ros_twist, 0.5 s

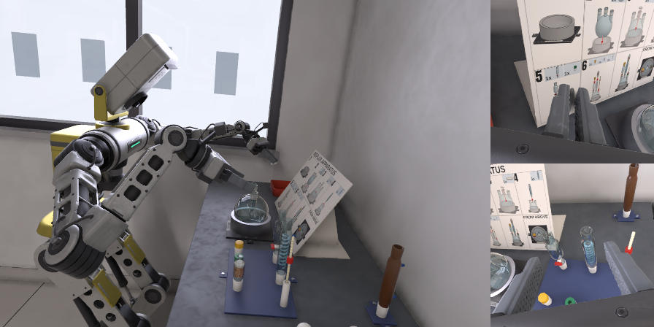R 482 -248 306, 80 32 -50, 38 -93 1, 70. L 589 327 208, 73 -43 -53, -46 -88 8, 8. Base. Camera 499 -1000 579, -2 96 -29, 99 5 9

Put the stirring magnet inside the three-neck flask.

right_twist: {linear: {x: 0.142, y: 0.010, z: -0.180}, angular: {x: -0.21, y: 0.48, z: 0.17}}
right_gripper: {position: 0.046}
left_twist: {linear: {x: -0.062, y: -0.191, z: 0.019}, angular: {x: -0.30, y: -0.55, z: -0.33}}
left_gripper: {position: 0.000}
cmd_vel: {linear: {x: 0.000, y: 0.000}, angular: {z: 0.000}}
